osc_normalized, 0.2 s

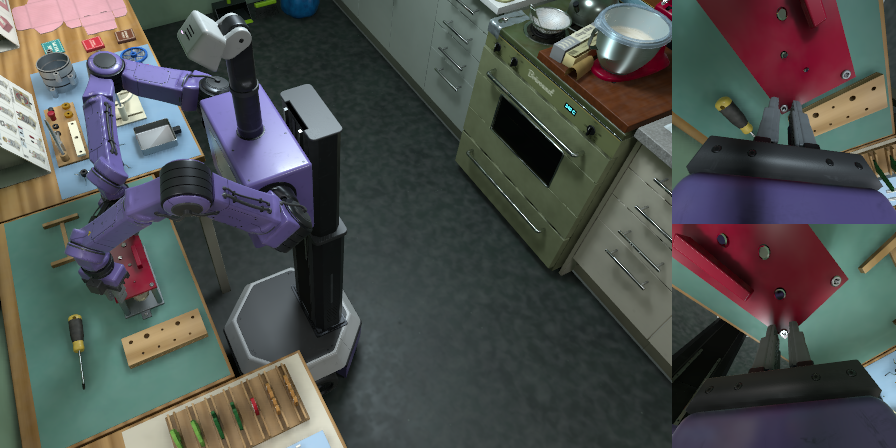R 398 -71 104, 0 0 -100, 79 -61 0, 17. L 483 119 104, 0 0 -100, -75 67 1, 17. Base. Camera 318 988 1309, -28 -54 -79, -90 44 1

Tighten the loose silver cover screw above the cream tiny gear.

[0.000, 0.000, 0.000, -0.001, 0.000, 0.006, 0.93, 0.000, 0.000, 0.000, 0.000, 0.000, 0.004, 0.94, 0.000, 0.000, 0.000]
